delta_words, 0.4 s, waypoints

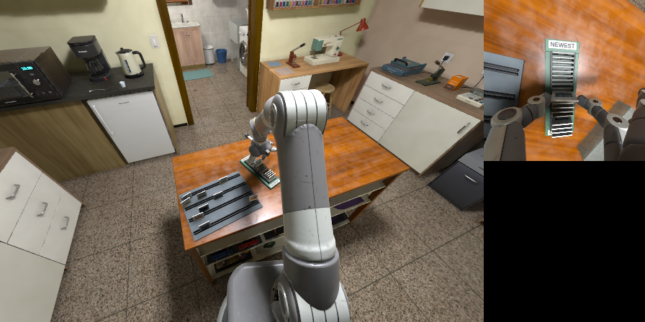R 95 733 692, 5 98 20, 77 -17 62, 45, tips 0 -35 176, 30 126 156, 0 33 179, -30 126 156. Camera 832, 0 73 68, 100 0 0

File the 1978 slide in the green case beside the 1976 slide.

R right 1 down 14 tipright 1 close 15t500507498i500499501m500489497r500499501
